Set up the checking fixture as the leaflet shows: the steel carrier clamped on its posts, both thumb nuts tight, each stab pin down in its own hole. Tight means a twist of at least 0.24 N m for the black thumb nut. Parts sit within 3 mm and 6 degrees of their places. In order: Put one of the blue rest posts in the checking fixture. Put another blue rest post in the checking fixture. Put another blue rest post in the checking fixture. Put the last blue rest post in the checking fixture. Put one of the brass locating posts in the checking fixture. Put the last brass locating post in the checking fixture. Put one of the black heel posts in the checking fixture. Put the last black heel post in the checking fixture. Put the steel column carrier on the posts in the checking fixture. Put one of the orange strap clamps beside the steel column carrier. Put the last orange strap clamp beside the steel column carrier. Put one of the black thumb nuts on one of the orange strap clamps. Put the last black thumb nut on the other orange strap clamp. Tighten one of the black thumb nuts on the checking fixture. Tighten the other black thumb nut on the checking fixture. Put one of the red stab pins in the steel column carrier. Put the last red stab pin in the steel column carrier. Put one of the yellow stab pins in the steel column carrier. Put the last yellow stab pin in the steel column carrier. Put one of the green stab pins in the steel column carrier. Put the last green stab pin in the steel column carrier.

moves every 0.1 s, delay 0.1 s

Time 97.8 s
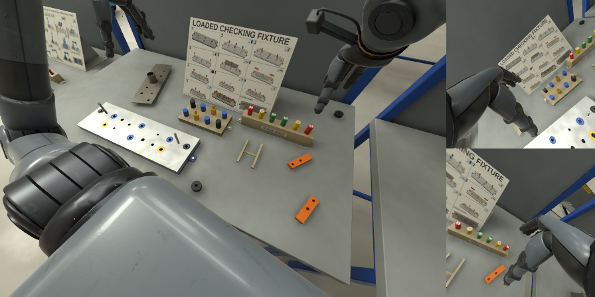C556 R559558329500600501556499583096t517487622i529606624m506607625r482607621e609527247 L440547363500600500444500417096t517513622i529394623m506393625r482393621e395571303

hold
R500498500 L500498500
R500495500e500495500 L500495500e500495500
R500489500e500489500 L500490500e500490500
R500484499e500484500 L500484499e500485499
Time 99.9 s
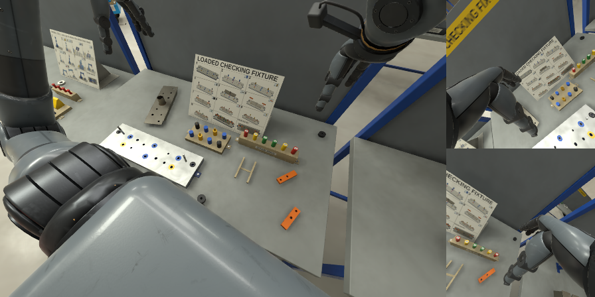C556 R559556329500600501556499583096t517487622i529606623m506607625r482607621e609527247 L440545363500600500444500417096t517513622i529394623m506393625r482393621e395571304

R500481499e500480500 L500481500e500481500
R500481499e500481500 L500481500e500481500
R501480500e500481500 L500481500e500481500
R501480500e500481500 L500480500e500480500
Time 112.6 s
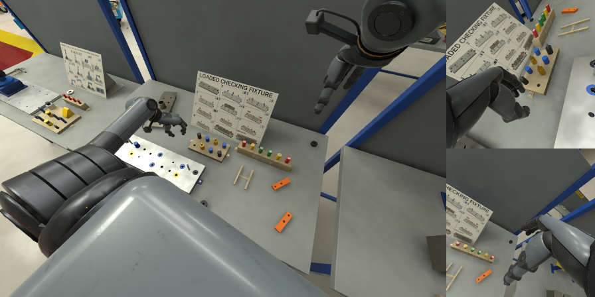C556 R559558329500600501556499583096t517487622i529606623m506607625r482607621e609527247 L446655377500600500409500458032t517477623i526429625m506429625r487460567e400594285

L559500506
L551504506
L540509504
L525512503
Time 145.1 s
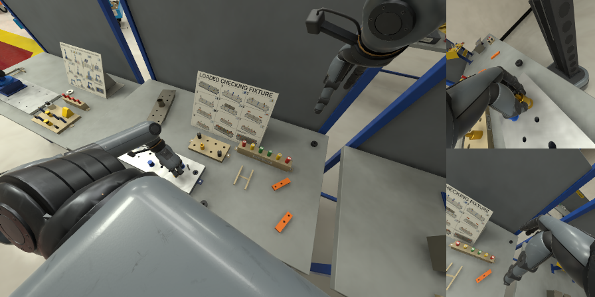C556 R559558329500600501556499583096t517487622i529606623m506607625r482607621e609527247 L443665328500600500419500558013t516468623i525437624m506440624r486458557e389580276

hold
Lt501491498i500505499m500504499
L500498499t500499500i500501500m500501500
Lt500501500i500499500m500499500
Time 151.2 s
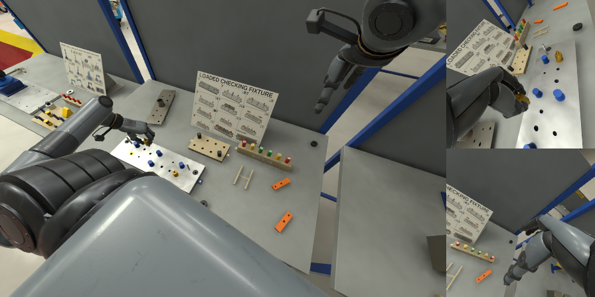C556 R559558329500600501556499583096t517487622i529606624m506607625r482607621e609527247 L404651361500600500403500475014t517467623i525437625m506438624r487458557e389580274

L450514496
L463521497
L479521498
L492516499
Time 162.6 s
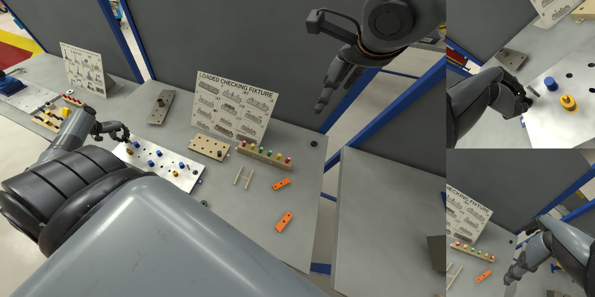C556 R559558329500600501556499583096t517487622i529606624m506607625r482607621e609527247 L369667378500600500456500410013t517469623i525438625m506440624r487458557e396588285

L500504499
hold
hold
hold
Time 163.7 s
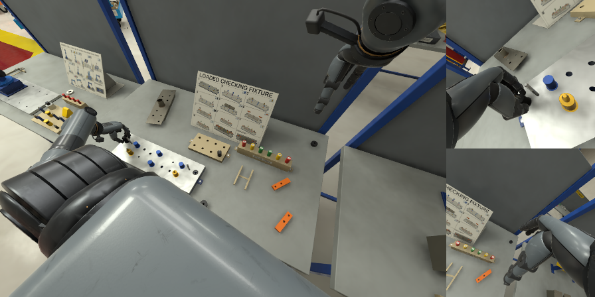C556 R559558329500600501556499583096t517487622i529606623m506607625r482607621e609527247 L369668378500600500456500410018t517472623i525436625m506438624r487458557e396589286

L502481499t500506500i501494500m500491500r500501505
L507471498500501500500t500504500r500502506e488488484
L516467497500504500500r500501506e487486480
L534471494500511500500i500499500r500500505e489489479
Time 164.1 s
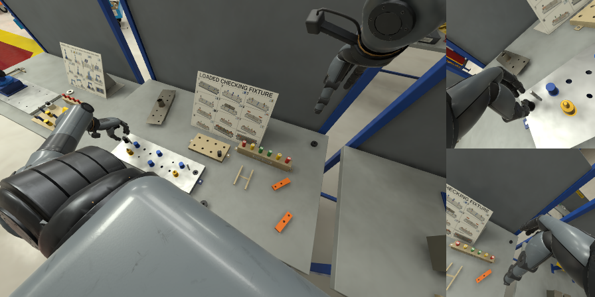C556 R559558329500600501556499583096t517487622i529606623m506607625r482607621e609527247 L371659377500600500455500411031t516477623i526430625m506429624r487460562e393586281

L552480491500519500500e494494482
L562490490500525500500r500500502e498498489
L565497490500528499500e500501497
L565500489499529499500e501502503
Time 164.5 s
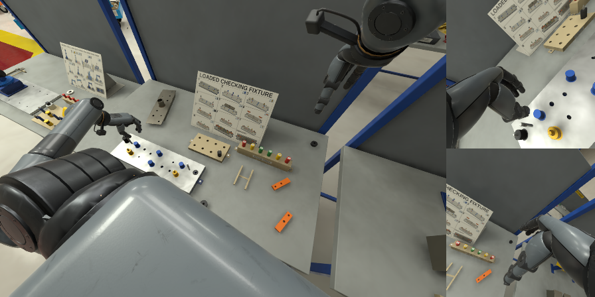C556 R559558329500600501556499583096t517487622i529606623m506607625r482607621e609527247 L393651374499600500431500427032t516477623i526429625m506429624r487460566e390583274

L565500489499530500500e502502508
L566500489500530500500e503502513
L566501489500530499500
L565500490500529499500
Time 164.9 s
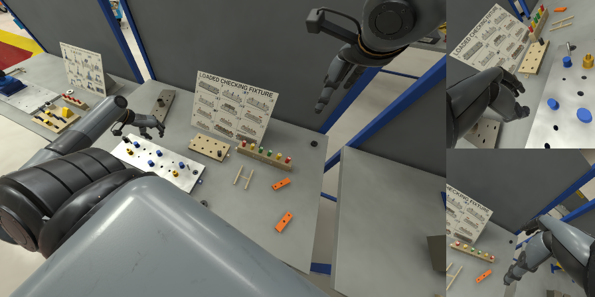C556 R559558329500600501556499583096t517487622i529606623m506607625r482607621e609527247 L421651369499600500407499463032t516477623i526429625m506429624r487460566e391583276

L565500490500529500500
L565500490499529500500
L565500490499529500500
L565499490500529499500
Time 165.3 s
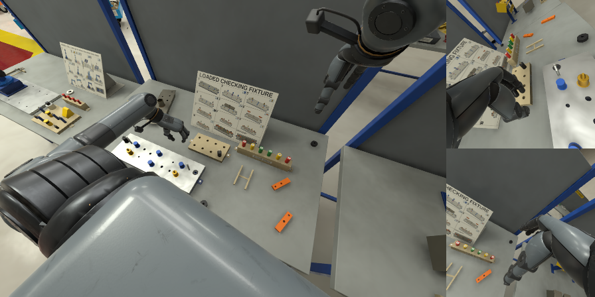C556 R559558329500600501556499583096t517487622i529606624m506607625r482607621e609527247 L449651364499600500400499506032t516477623i526429625m506429624r487460566e394585287

L565500489500529499500
L564500489500527500500
L562502490500524500500
L555506491500518499500
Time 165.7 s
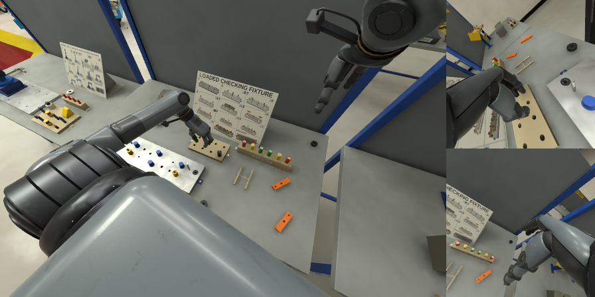C556 R559558329500600501556499583096t517487622i529606624m506607625r482607621e609527247 L477652359499600500411499546032t516477623i526429625m506429624r487460566e404589302

L545511493500510499500
L529514495500504500500
L514513498
L504508499
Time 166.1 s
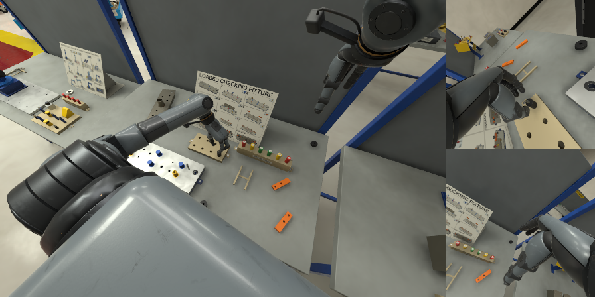C556 R559558329500600501556499583096t517487622i529606623m506607625r482607621e609527247 L493657356499600500419499558032t516477623i526429625m506429624r487460566e416594310

hold
hold
hold
L501506500t500499500i500502500m500502500
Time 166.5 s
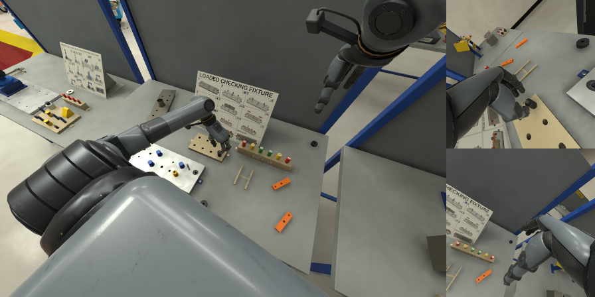C556 R559558329500600501556499583096t517487622i529606623m506607625r482607621e609527247 L494658356499600500418499558032t516477623i526429625m506429624r487460566e417595310

L501514499t501497500m500501500
L501519499500500499500t500499500i500501500m500501500
L500521499t501496500i500502500m500501500
L500518500500501500500t500501500i500500499
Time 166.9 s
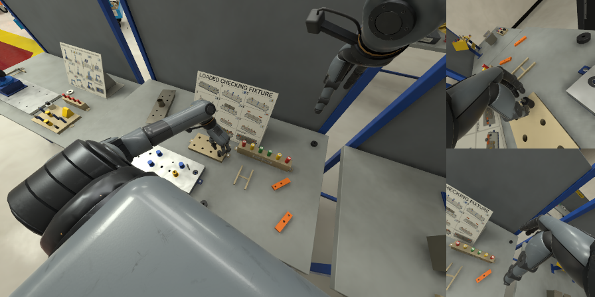C556 R559558329500600501556499583096t517487622i529606624m506607625r482607621e609527247 L494664356500600500418500558029t517475623i526431625m506430624r487460566e419597310

L500513500t500501500i500499500
L500507500i500499500
hold
hold
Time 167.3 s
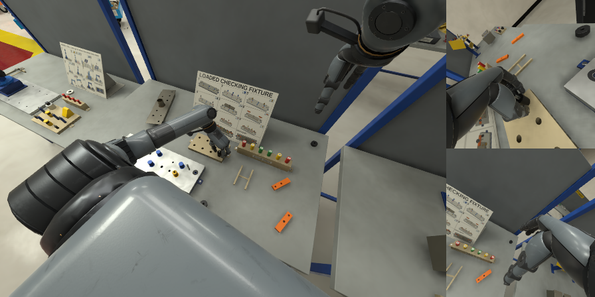C556 R559558329500600501556499583096t517487622i529606623m506607625r482607621e609527247 L494669356500600500419500558029t517476623i526431625m506431624r487460566e421598309

Lt500498500i500502500m500502500
Lt500492500i499508500m500508500
Lt500499500i500501500m500500501
Lt500494499i500503499m500502499r500500499
Lt500498500i500504500m500504500r500500501
Lt500497500i500504500m500505500r500500501
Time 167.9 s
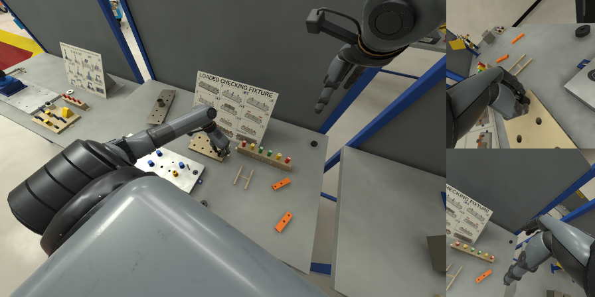C556 R559558329500600501556499583096t517487622i529606623m506607625r482607621e609527247 L494669356500600500419500558021t517471623i525434624m506434624r487460566e421598309

Lt500503500i500498500m500504500
Lt500497499i500501499m500501499
L500500500t501490498i500505499m500503499r500500497
Lt501488497i499507499m500504498
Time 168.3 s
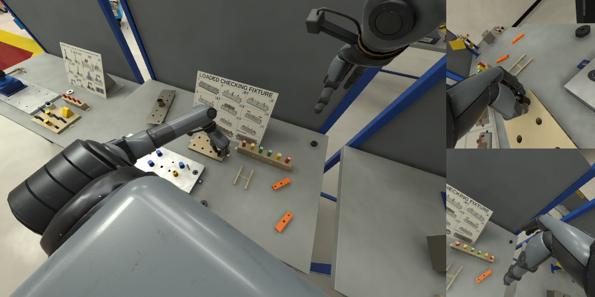C556 R559558329500600501556499583096t517487622i529606624m506607625r482607621e609527247 L494669356500600500419500558017t517470623i525436624m506438624r487460567e421598309

L500498500t501492498i500505499r500500497
L500491499t501491498i500506499m500505498r500500497
L499483498i500506498r500500497
L493479493500503500500t501489497i499507498m500505498r500500497
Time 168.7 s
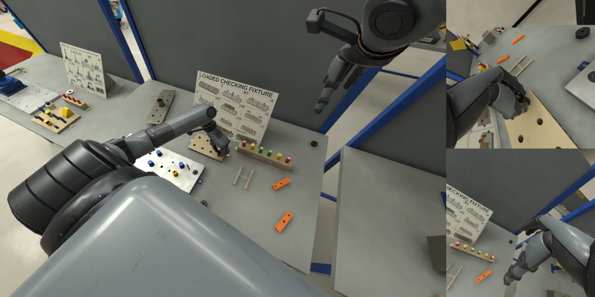C556 R559558329500600501556499583096t517487622i529606623m506607625r482607621e609527247 L494666356500600500419500558014t517469623i525437625m506439624r487460563e420598309

L484479486500508500500t501488497i499508498m500506498r500500497
L472482478500514500500t502486496
L464487470499520500500t502484495i499509497m500507497r500499497
L460491466499523500500
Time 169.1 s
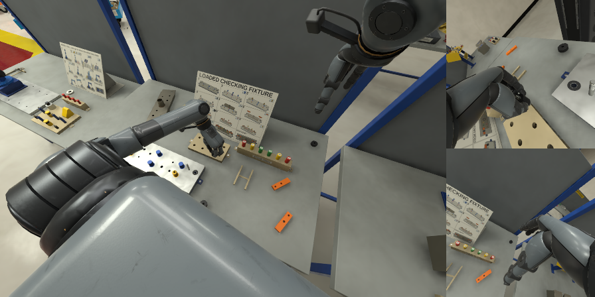C556 R559558329500600501556500583096t517487622i529606623m506607625r482607621e609527247 L485658349500600501428500570014t516468623i525438625m506439624r487460559e412594307

L460494467500523500500
L463500469499520500500r500499499
L468505473499516501500
L478509481499510501500
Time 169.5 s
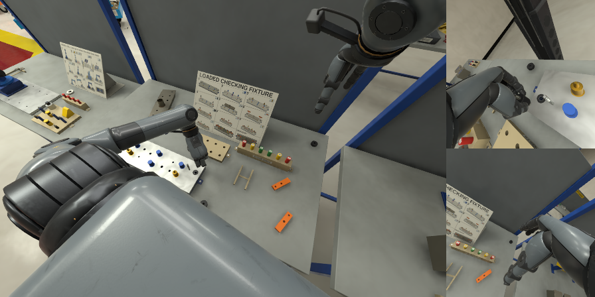C556 R559558329500600501556499583096t517487622i529606623m506607625r482607621e609527247 L469657335501600500453500588013t516468623i525438625m506439624r487458557e401586301

L488511491
L496508497
hold
hold
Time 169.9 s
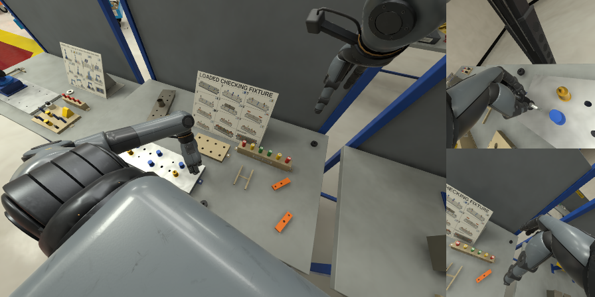C556 R559558329500600501556499583096t517487622i529606623m506607625r482607621e609527247 L464661332500600500459500591013t516468623i525438625m506439624r487458557e399584298

hold
hold
L501502500
L502504500
L502505500
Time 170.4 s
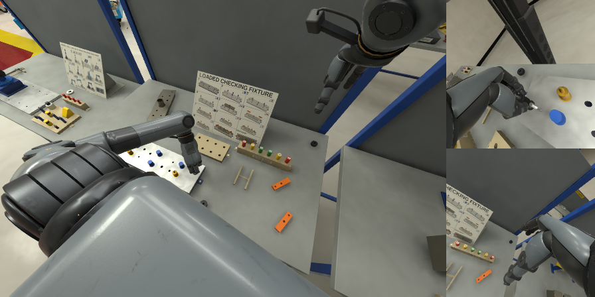C556 R559558329500600501556499583096t517487622i529606623m506607625r482607621e609527247 L465661332500600500459500591013t516468623i525438625m506439624r487458557e399584298

L502505500
L502505500
L501505500
L500505500
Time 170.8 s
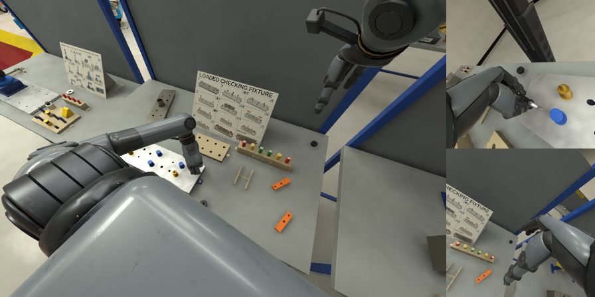C556 R559558329500600501556499583096t517487622i529606623m506607625r482607621e609527247 L465663332500600500459500591013t516468623i525438625m506439624r487458557e400586298

L499505500
L500505500
L500505500
L500505500
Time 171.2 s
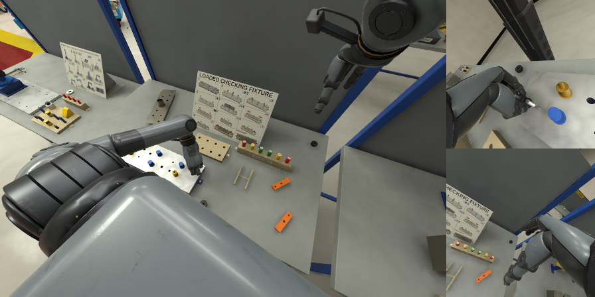C556 R559558329500600501556499583096t517487622i529606623m506607625r482607621e609527247 L465666332500600500459500591013t516468623i525438625m506439624r487458557e401587298

L500505500
L500505500
L500504500
L500499500i499509497m500506498r500499500
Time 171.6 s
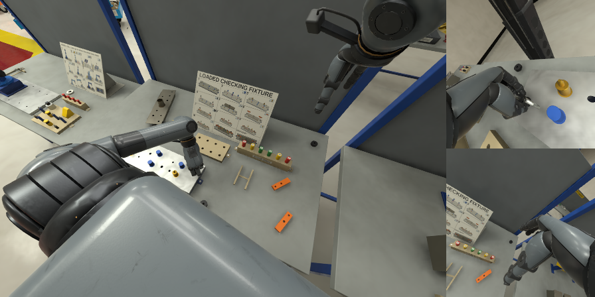C556 R559558329500600501556499583096t517487622i529606623m506607625r482607621e609527247 L465668332500600500459500591013t516468623i525438624m506440624r487458557e401588299

hold
L500500500
hold
hold
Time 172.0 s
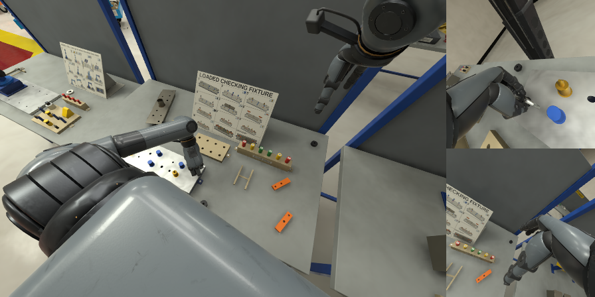C556 R559558329500600501556499583096t517487622i529606624m506607625r482607621e609527247 L465668332500600500459500591013t516468623i525438624m506439624r486457557e401588298

hold
Lt502488496i499508497m500505498
Lt501495499i500503499m500502499
L500499500t500501500i500499500m500499500
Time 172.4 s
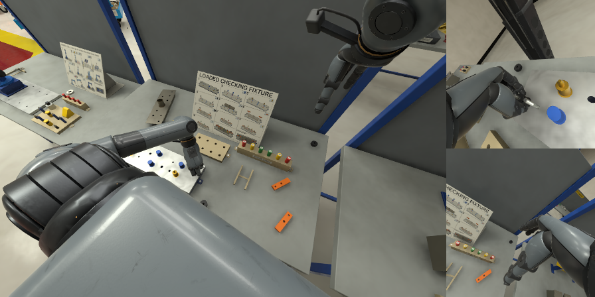C556 R559558329500600501556499583096t517487622i529606623m506607625r482607621e609527247 L465668332500600500459500591014t516468623i525438624m506439624r486457557e401588299

L500498500t500501500i500499500
Lt500501500i500498500m500498500
L500497500t500502500i500498500m500498500
L500491499t500505500i500495500m500494500r500500501
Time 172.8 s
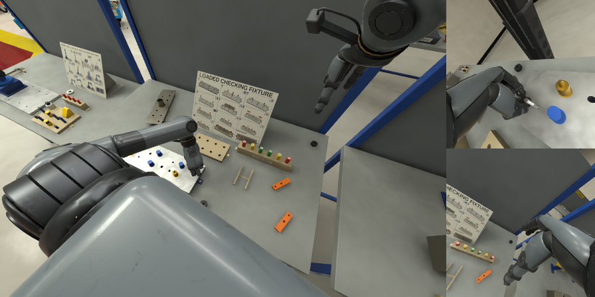C556 R559558329500600501556499583096t517487622i529606623m506607625r482607621e609527247 L465667332500600500459500591018t516471623i525436624m506438624r486457557e401587298

L500485499t500511500i501490500m500489500r500501505
L500478499t500509500m500490500
L499471500r500501505
L500468500r500501505
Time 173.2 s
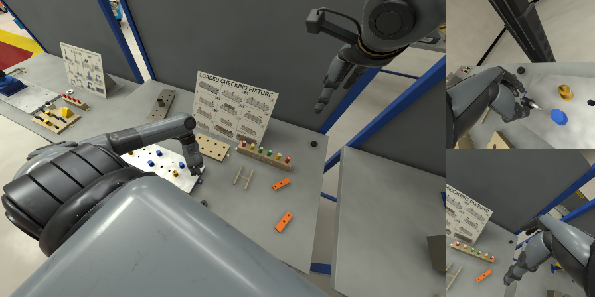C556 R559558329500600501556499583096t517487622i529606623m506607625r482607621e609527247 L465661332500600500459500591036t516480623i526427625m506427624r487458561e399585298

L500468499r500501504
L500475499500500500500r500501503
L500484500t501500500
L500493500
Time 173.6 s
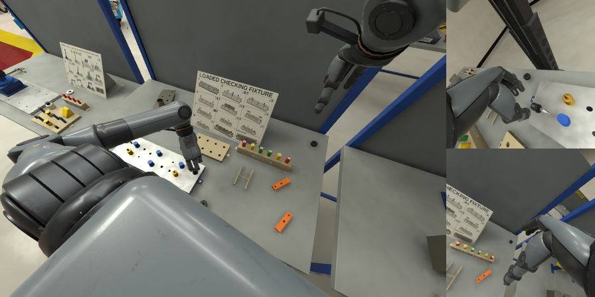C556 R559558329500600501556499583096t517487622i529606623m506607625r482607621e609527247 L465648332500600500459500591040t516481623i526425624m506425624r487459566e396579299

L500498500
hold
hold
B500500502
B500500507
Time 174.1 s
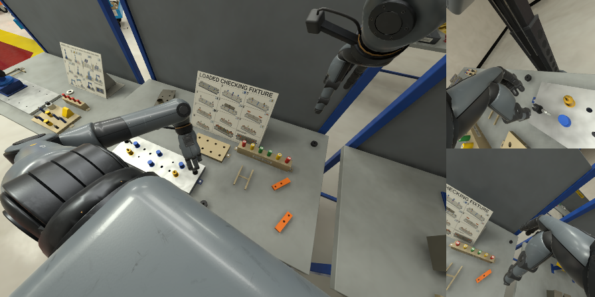C556 R559558329500600501556499583096t517487622i529606623m506607625r482607621e609527247 L465646331500600500459500591040t517481623i526425624m506425624r487460566e395578299

B500500515
B500500524
B500500532
R498500501 B500500539
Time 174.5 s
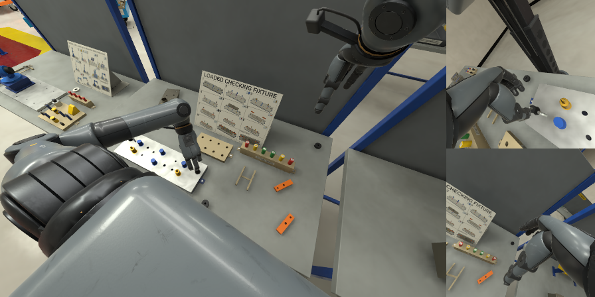C556 R559558329500600501556499583096t517487622i529606623m506607625r482607621e609527247 L465646332500600500459500591040t517481623i526425624m506425624r487460566e395578299

L498500500 B500500545
B500500551
B500500557
B500500563
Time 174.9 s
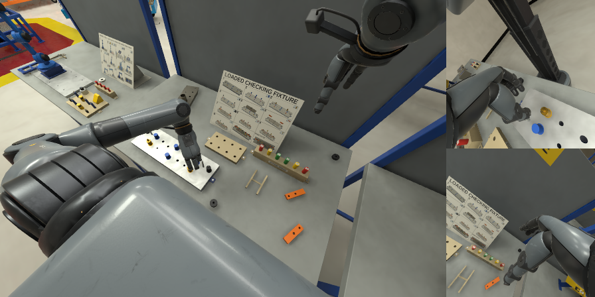C556 R559558329500600501556499583096t517487622i529606623m506607625r482607621e609527247 L465646331500600500459500591040t517481623i526425624m506425624r487460566e395578298

R499499500 B500500569
B500500573
B500500577
R499500500 B500500580
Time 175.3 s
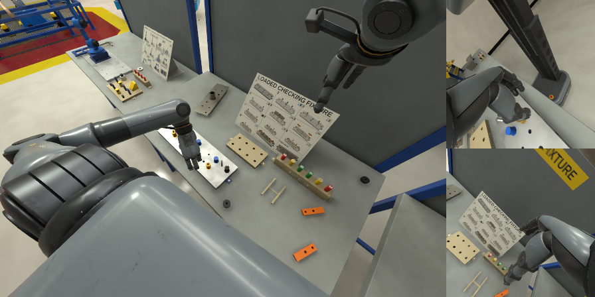C556 R559558329500600501556499583096t517487622i529606623m506607625r482607621e609527247 L465646331500600500459500591040t517481623i526425624m506425624r487460566e395578298

B500500583
B500500584
B500500585
B500500586
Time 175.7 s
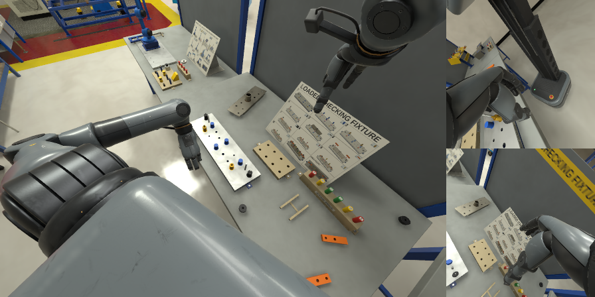C556 R559558329500600501556499583096t517487622i529606623m506607625r482607621e609527247 L465646331500600500459500591040t517481623i526425624m506425624r487460566e395578298

B500500586
L499500499 B500500584
B500500582
B499500579
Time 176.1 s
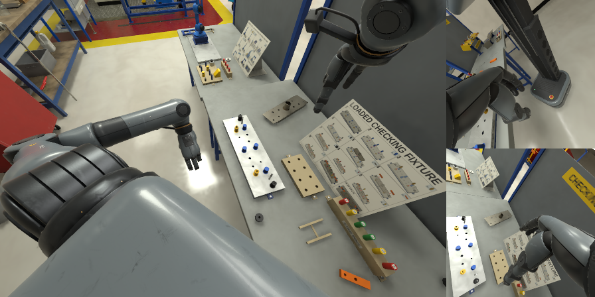C556 R559558329500600501556499583096t517487622i529606623m506607625r482607621e609527247 L465646331500600500459500591040t517481623i526425624m506425624r487460566e395578298

B499500576
B500500571
B500500567
L501500500 B500500561
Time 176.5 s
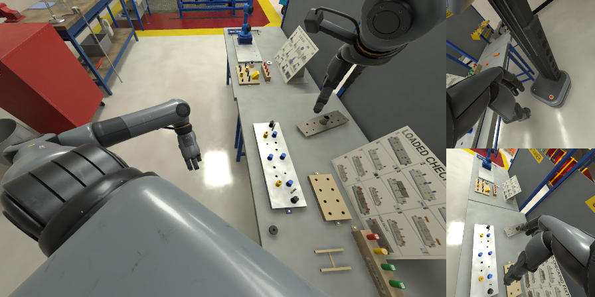C556 R559558329500600501556499583096t517487622i529606623m506607625r482607621e609527248 L465646331500600500459500591040t517481623i526425624m506425624r487460566e395578298

R501500499 B500500555
B500500548
L501499500 B500500542
B500500535
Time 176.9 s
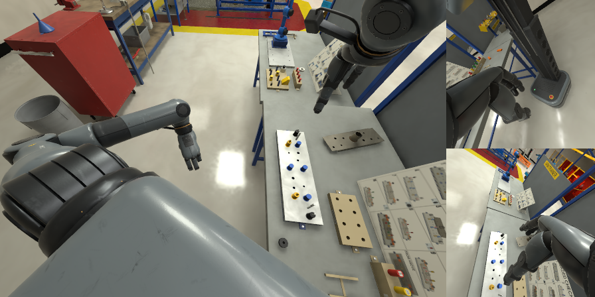C556 R559558329500600501556499583096t517487622i529606623m506607625r482607621e609527247 L465647331500600500459500591040t517481623i526425624m506425624r487460566e395578298

L501500500 B500500528
B500500520
R502500499 B500500512
L501499500 B500500503
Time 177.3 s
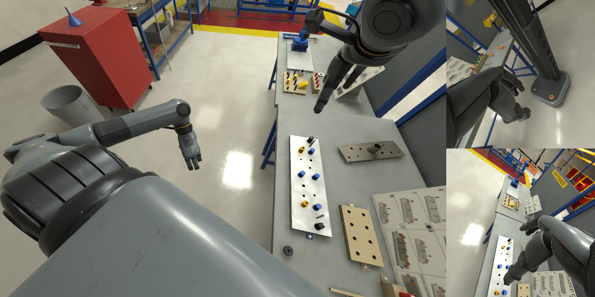C556 R559558329500600501556499583096t517487622i529606623m506607625r482607621e609527247 L465647331500600500459500591040t517481623i526425624m506425624r487460566e396578298

B502500495
B505500485
L501500500 B508500475
R503501501 L502501501 B510500465
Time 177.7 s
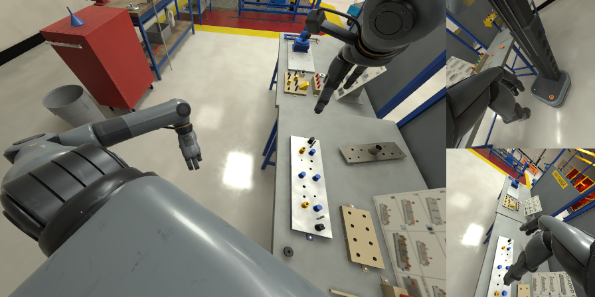C556 R559558329500600501556499583096t517487622i529606623m506607625r482607621e610527248 L465646332500600500459500591040t517481623i526425624m506425624r487460566e396578299

B513500457
L502500500 B516499448
L502499500 B519499441
B521499436
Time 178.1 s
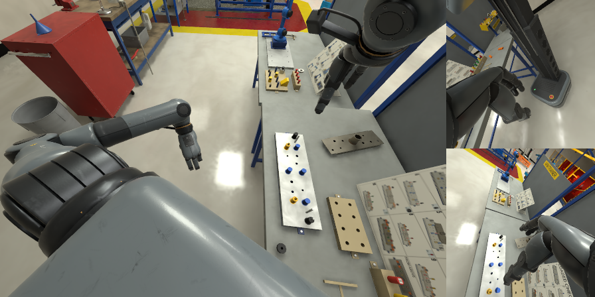C556 R559558329500600501556499583096t517487622i529606623m506607625r482607621e610527247 L466647332500600500459500591040t517481623i526425624m506425624r487460566e396578299

B522499431
R501500500 B524498424
B525498420
R502500498 B526498418
